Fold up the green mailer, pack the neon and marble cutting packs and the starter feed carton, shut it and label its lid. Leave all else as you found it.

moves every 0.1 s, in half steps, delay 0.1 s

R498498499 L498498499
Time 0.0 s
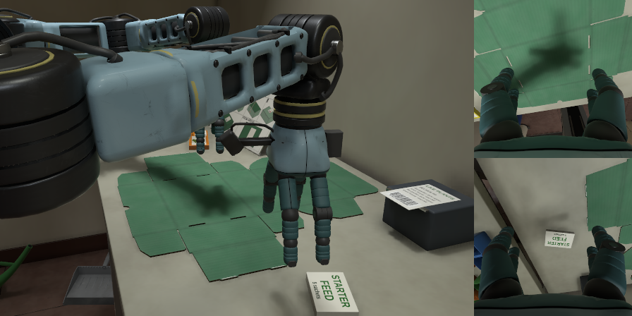C519 R520565370500600500488500599111t519434631i519566631m481566631r481434631e465519317 L488563461500600500512500401112t519566631i519434631m481434631r481566631e433519513

R497494501 L498494499
R497484501e502486504 L498484499e501486498
R497468501e501470503 L497470501e501470498
R497452501e501452503 L497452501e501452498
R498438499e501442503 L497438501e501442498
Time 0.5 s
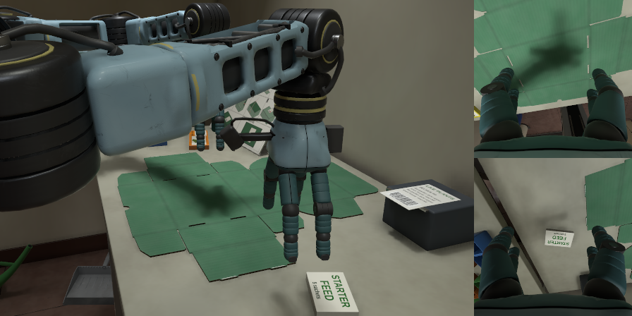C519 R520563370500600500488500599111t519434631i519566631m481566631r481434631e465517317 L488561461500600500512500401112t519566631i519434631m481434631r481566631e433517513

R498428499e502436504 L497428501e501436498
R498428499e502436504 L498428499e504436498
R497442501e502446504 L498442499e502448497
R497452501e501454503 L498452499e502454497
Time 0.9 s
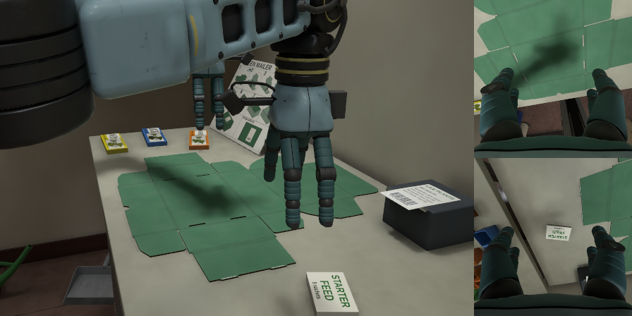C519 R520552370500600500488500599111t519434631i519566631m481566631r481434631e465506317 L488550461500600500512500401112t519566631i519434631m481434631r481566631e433506513

R498452499e501452503 L498450499e501452498
R498444499e501446503 L497444501e501446498
R497442498e501444503 L497442501e501442498
R496442499e501442503 L497442501e501442498
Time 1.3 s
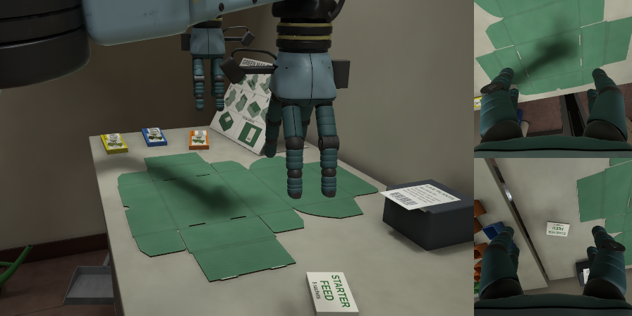C519 R520543370500600500488500599111t519434631i519566631m481566631r481434631e465498317 L488541461500600500512500401112t519566631i519434631m481434631r481566631e433498513

R497448501e501444503 L498448499e501444498
R497460501e501454503 L498460499e500454500
R498476499
hold
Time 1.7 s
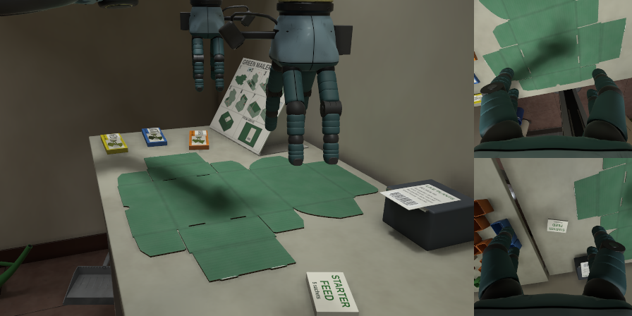C519 R520535370500600500488500599111t519434631i519566631m481566631r481434631e465489317 L488533461500600500512500401112t519566631i519434631m481434631r481566631e433488513

hold
hold
B500501501
B504506509
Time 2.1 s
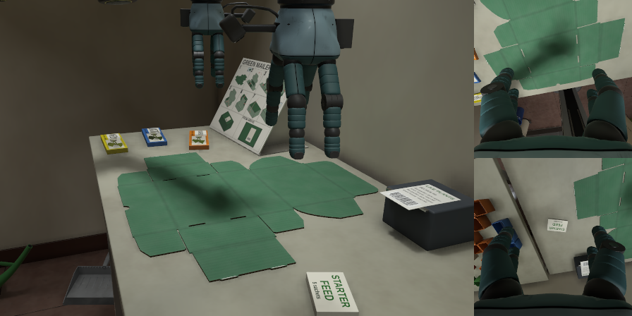C519 R520534370500600500488500599111t519434631i519566631m481566631r481434631e465487317 L488532461500600500512500401112t519566631i519434631m481434631r481566631e433487513

B510517525
B517528543
L502504516 B521536554
B522538557
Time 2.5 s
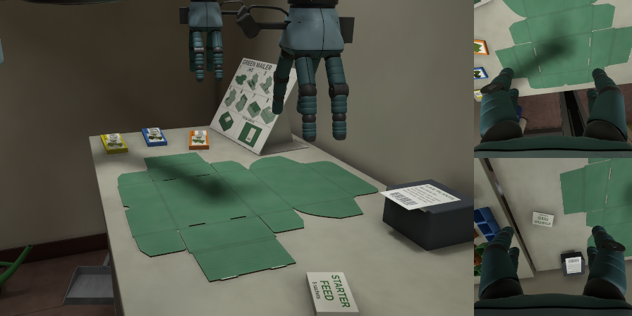C519 R526533392500600501479499598111t519434631i519566631m481566631r481434631e474487331 L486531479500600501521501402112t519566631i519434631m481434631r481566631e428487524

B519535551
B514526537
B507513519
hold
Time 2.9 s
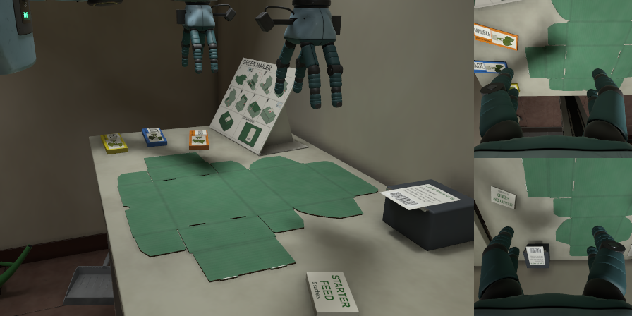C519 R531533430500600499466501594111t519434631i519566631m481566631r481434631e489487361 L479532511500600499534499406112t519566631i519434631m481434631r481566631e414487546

R500500486
hold
hold
hold
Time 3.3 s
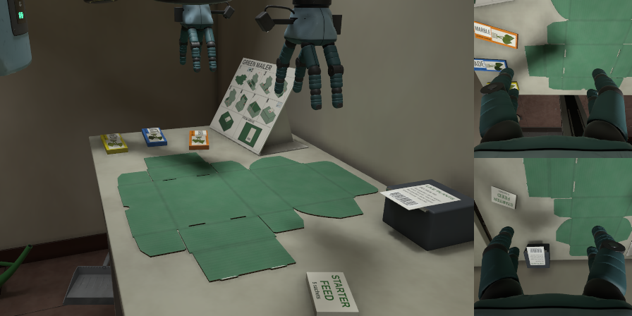C519 R531533426500600500466500594111t519434631i519566631m481566631r481434631e490487363 L479531507500600500534500406112t519566631i519434631m481434631r481566631e414487547

hold
hold
hold
hold
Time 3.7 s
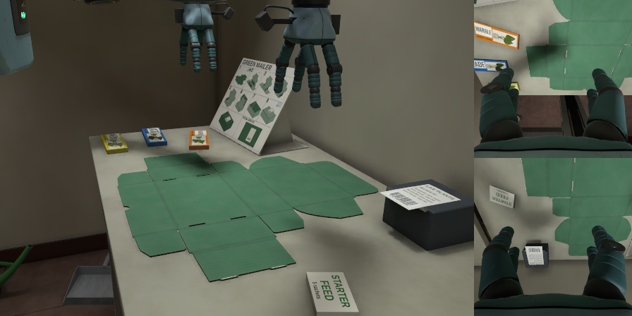C519 R531533428500600500466500594111t519434631i519566631m481566631r481434631e490487364 L479532509500600500534500406112t519566631i519434631m481434631r481566631e414487547

hold
hold
hold
hold
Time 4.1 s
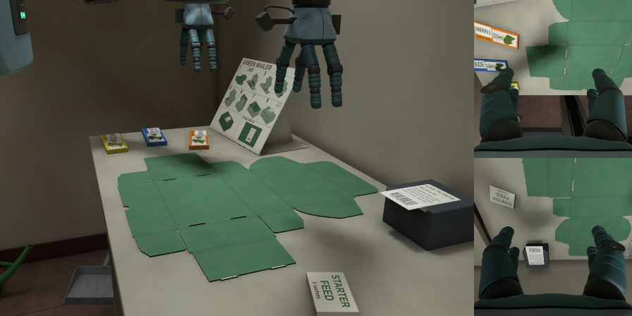C519 R531533428500600500466500594111t519434631i519566631m481566631r481434631e490487363 L479532509500600500534500406112t519566631i519434631m481434631r481566631e414487547

hold
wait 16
R498506499t500502500i500498500m500498500r500502500 L500506500t500498500i500502500m500502500r500497500
R496514499502500501500t500512500i500488500m500488500r500512500 L503516502498500499500t500488500i500512500m500512500r500488500
R496526499 L507528504t500488500i500512500m500512500r500488500
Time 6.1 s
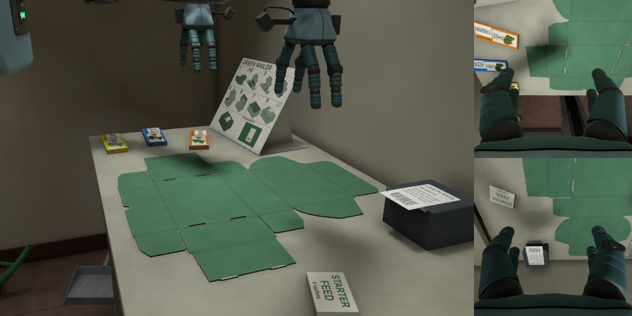C519 R531534428500600500466500594111t519436631i519564631m481564631r481436631e490487363 L479532509500600500534500406112t519564631i519435631m481435631r481564631e414487547

R496536499504500501500t500511500i500489500m500489500r500511500 L510536507497500498500t500489500i500511500m500511500r500489500
R494546501504500501500t500511499i500490499m500490499r500510499 L512546508495500497500t500489500i500511500m500511500r500489500
R494554501506500502500t500511497i500489499m500489499r500511499 L516556508494500498500t500489497i500511499m500511499r500489498
R493560500508500503500t500511490i500489493m500489493r500511493 L518562510494498498500t500489491i500511494m500511494r500489493
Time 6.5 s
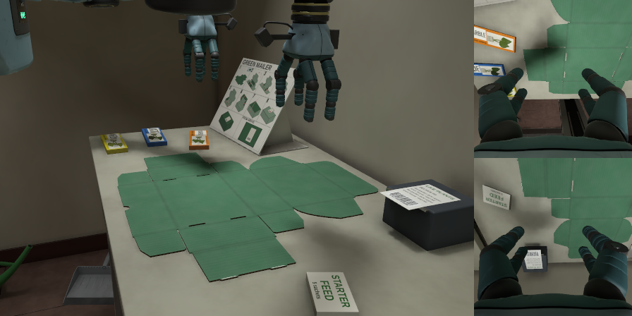C519 R530540428499600502466498594081t519452631i519550631m481550631r481450631e490490363 L482539510501600498534497406082t519548631i519450631m481450631r481550631e413489547

R493566500508498503500t500517483i500487487m500487487r500513487 L519568511494498498500t500485483i500512487m500512487r500487486
R494568501508498503500t500515485i500484483m500484483r500516483 L519570511493500496500t500485484i500516483m500516483r500484483
R493570500508500503500t500511488i500487485m500487485r500513485 L519570511493500496500t500489488i500513485m500513485r500487486
R492568502508500503500t500507493i500490489m500490489r500510489 L519568511493500496500t500492493i500510489m500510489r500490490
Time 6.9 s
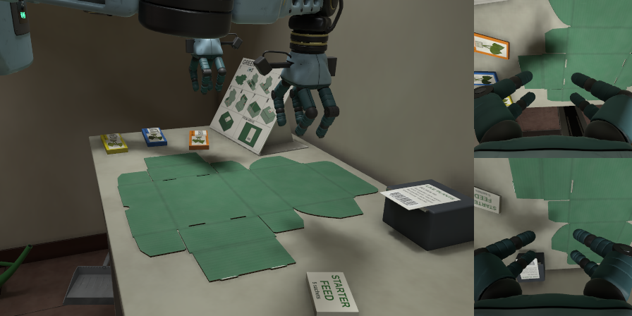C519 R530551429497600506465493593045t519471614i519532618m481532618r481468618e489495361 L485550512502600494535494406046t519529614i519467618m481467618r481532617e414494546

R492568502507500500500t500502498i500493494m500493494r500507494 L519568511493498496500t500498497i500508493m500508493r500493494
R493568503507500500500t500503498i500498497m500498497r500502497 L521568512493498496500t500497498i500502497m500502497r500498497
R493570503509500501500t500500499i500501500m500501500r500499500e494524501 L518570512493500496500i500503498m500503498r500498498
R492570502508498503500t500504498i500496498m500496498r500504498 L518570512493500496500r500498499
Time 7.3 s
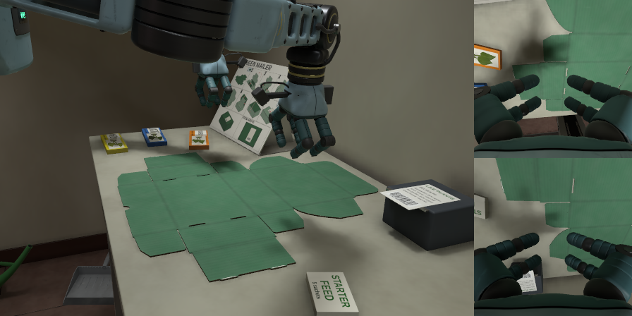C519 R529563429496599510465489593033t519476609i519525610m481525610r481475610e487500361 L489562514503599490535489407033t519524609i519475610m481475610r481525610e415499545

R493570500508498503500t500501500i500498499m500498499r500502499 L519570511493500496500t500495498i500507497m500507497r500493497
R493570500506500502500t500503499i500495498m500495498r500505498 L517570511495498497500t500499500i500501500m500501500r500499500
R494568501506500502500t500499501i500499500m500499500r500501500 L516570508495498497500
R496564499 L512568508t500502501
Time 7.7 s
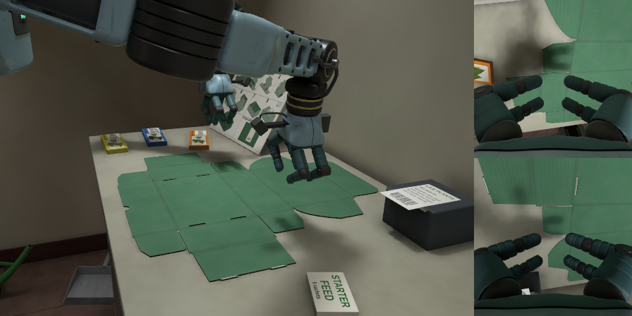C519 R528575430494599514465485592027t519478608i519522609m481522608r481478608e486505361 L492574516505599486535485408026t519521608i519479608m481479608r481521608e416504542

R496560499i500501501m500501501r500499501 L508566506497500498500
R496552499503500499500 L505556503
R496544499i500501500m500501500r500499500 L502548501499500497500
R498534499 L500536500
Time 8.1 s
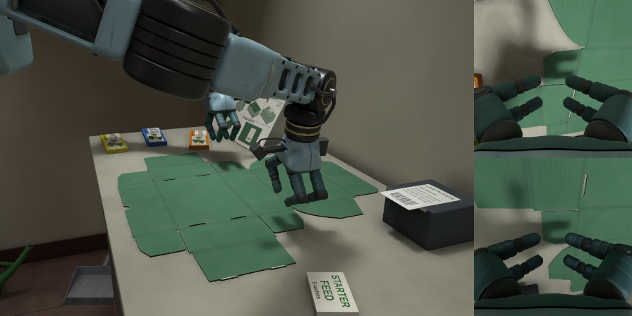C519 R528585430493599516465483592029t519477609i519523609m481523609r481477609e485509363 L494585517505599484535483408029t519523609i519477609m481477609r481523609e418508539

R498524499 L498528499
R498514499 L498516499
hold
hold
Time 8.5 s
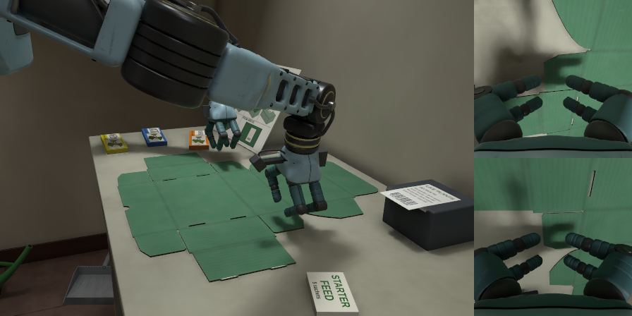C519 R528589430494598516465483592030t519477609i519523609m481523609r481477609e485512364 L494589517506599484535483408029t519523609i519477609m481477609r481523609e419511538

hold
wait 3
R497496498 L496496499
hold
hold
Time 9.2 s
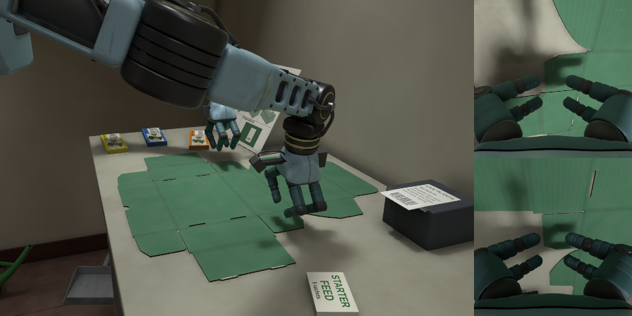C519 R527590430494598516465483592030t519477609i519523609m481523609r481477609e484512364 L494589517506599484535483408029t519523609i519477609m481477609r481523609e419511538

hold
hold
R496514502 L498514496
R496530502 L499530494
R493544503 L499544494
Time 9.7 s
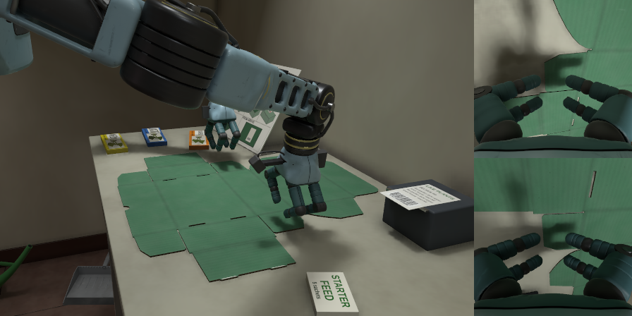C519 R527591430494598516465482592030t519477609i519523609m481523609r481477609e484512364 L494591517506599484535483408029t519523609i519477609m481477609r481523609e419511538

R496548502 L499548494
R495542504 L499544494
R496534502 L498534496
R497520501 L499520497
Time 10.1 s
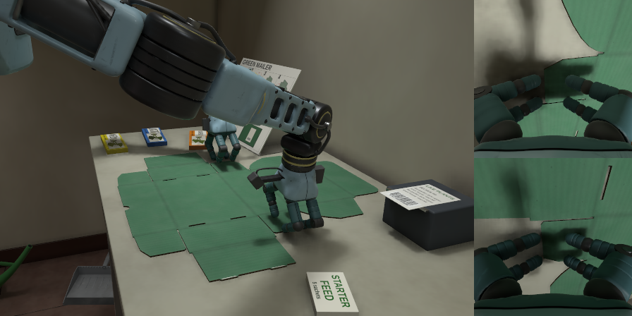C519 R527598430493598516465482592030t519477609i519523609m481523609r481477609e483515367 L494598516506599484535483408029t519523609i519477609m481477609r481523609e420514535

hold
hold
Rr500499501 Li500498501
Li500498502m500498502
Rt500498502r500498502 Li500497502m500497502
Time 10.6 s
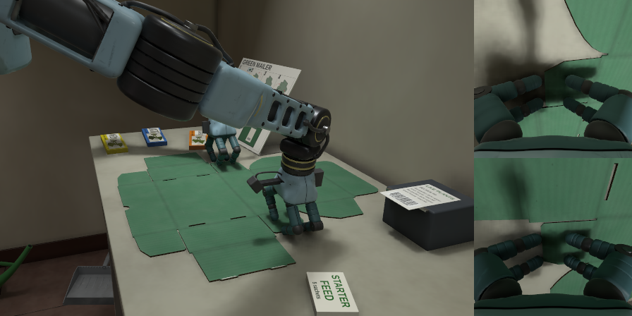C519 R527599430494599516465483592028t519478608i519523609m481523609r481478608e483516369 L494599516506599485535483408028t519523609i519478607m481479607r481523609e421515534

R494504505 L501502491i500497503m500497503
R489500517t500497502 L506500480
R486494524r500498502 L508492474497502501500i500497503m500497503
R489484519t500498502r500498502 L505484479m500497503
R492474516e506488499 L503474485
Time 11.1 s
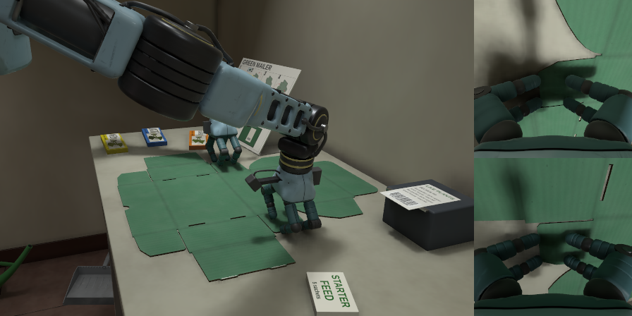C519 R526599432494599516465483592031t519476609i519523609m481523609r481476609e483516369 L495599514506599485535483408030t519523609i519476609m481476609r481523609e422515533

R492466512i500499499m500499499e509482494 L503466488m500501501
R490456515504500501500t500505497i500494497m500494497r500508496 L504456483497500498500i500503499
R488450518t500510494i500488494m500488494r500515491 L504450476i500504498m500504498
R484446530t500515490i500484490m500484490r500521486 L508446467497500498500i500506497m500506497
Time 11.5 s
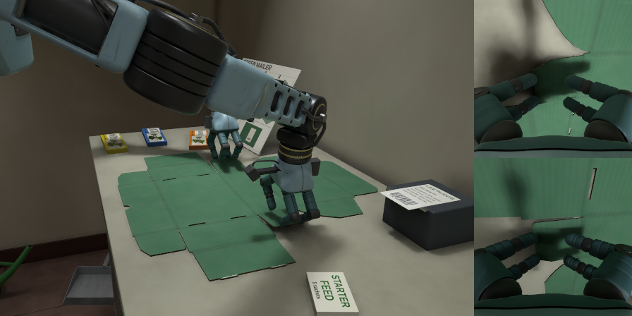C519 R525594434494599516465483592032t519473611i519522608m481522608r481473611e484514368 L496594513506598484535483408035t519523609i519472612m481472612r481523609e421513535

R480446544503500502500t500512493i500489493m500489493r500518489 L514444454497500498500i500507496m500507496
R474454560505500503500t500507497i500496500m500496500r500511495 L519452440494500498500i500508496m500508496
R473464569505500503500t500497502i500514507m500514507r500490506 L524462429i500508496m500508496
R473478569506500502500i500515508m500515508 L525478428494500498500i500506497m500507497
